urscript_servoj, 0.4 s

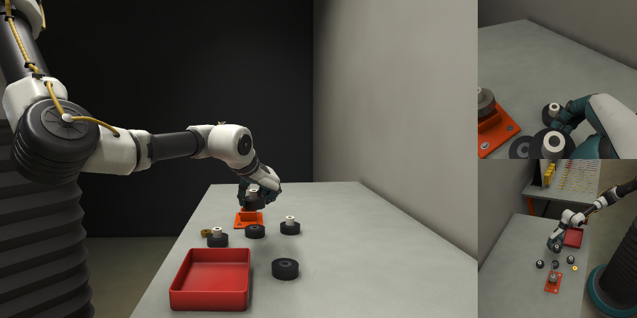R joints -7 39 99 42 -44 39, 457 -383 124, 21 46 -86, 91 -41 0, 52, tips 14 13 124, 24 80 125, 6 80 125, -10 42 56, -22 41 51. Torso joints 462. Base. Camera -146 -886 344, 73 67 -14, 67 -74 -3
servoj([-0.1252, 0.6755, 1.7334, 0.7329, -0.7682, 0.6766])
rq_move(118)
set_thumb([0.014, 0.013, 0.124])
set_index([0.024, 0.080, 0.125])
set_middle([0.006, 0.080, 0.125])
set_ring([-0.010, 0.042, 0.056])
set_little([-0.022, 0.041, 0.051])
set_torso([0.462])
set_base([0.000, 0.000, 0.0000])

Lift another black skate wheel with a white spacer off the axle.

servoj([-0.0720, 0.5663, 1.4559, 0.8730, -0.6320, 0.3512])
rq_move(158)
set_thumb([0.016, 0.028, 0.122])
set_index([0.023, 0.072, 0.124])
set_middle([0.006, 0.071, 0.123])
set_little([-0.021, 0.041, 0.052])
set_base([0.000, 0.000, 0.0004])
